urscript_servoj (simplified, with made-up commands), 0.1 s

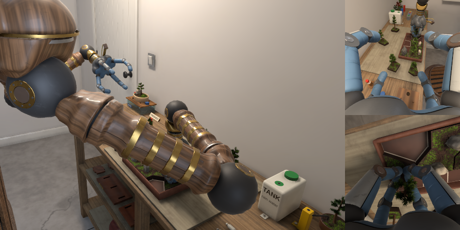R joints 48 66 -101 122 63 -93 44, 527 -116 65, 1 2 -100, 85 53 2, 4, tips 0 -13 179, 13 0 178, 0 11 179, -11 0 179. L joints 92 49 -66 109 121 -91 77, 538 384 337, 22 -91 -34, -63 -40 67, 131, tips 0 76 179, 76 0 179, 0 -75 179, -76 0 179. Torso joints 398. Base. Camera -12 -808 690, 56 74 -38, 81 -58 6
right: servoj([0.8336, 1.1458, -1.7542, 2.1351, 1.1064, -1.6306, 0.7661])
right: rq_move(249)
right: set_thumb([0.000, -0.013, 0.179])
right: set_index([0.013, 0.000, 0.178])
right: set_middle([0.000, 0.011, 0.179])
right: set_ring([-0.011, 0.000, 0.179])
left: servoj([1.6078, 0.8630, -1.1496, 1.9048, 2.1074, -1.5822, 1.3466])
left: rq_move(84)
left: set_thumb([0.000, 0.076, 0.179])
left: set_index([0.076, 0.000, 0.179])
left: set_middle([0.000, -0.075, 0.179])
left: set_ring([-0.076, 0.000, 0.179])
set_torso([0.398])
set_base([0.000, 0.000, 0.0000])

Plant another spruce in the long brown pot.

right: servoj([0.8335, 1.1454, -1.7549, 2.1361, 1.1055, -1.6310, 0.7671])
right: rq_move(255)
right: set_thumb([0.001, -0.010, 0.177])
right: set_index([0.009, 0.001, 0.176])
right: set_middle([0.000, 0.007, 0.177])
right: set_ring([-0.007, -0.001, 0.176])
left: rq_move(83)
left: set_index([0.075, 0.000, 0.180])
left: set_middle([0.000, -0.076, 0.179])
set_base([0.000, 0.000, 0.0002])
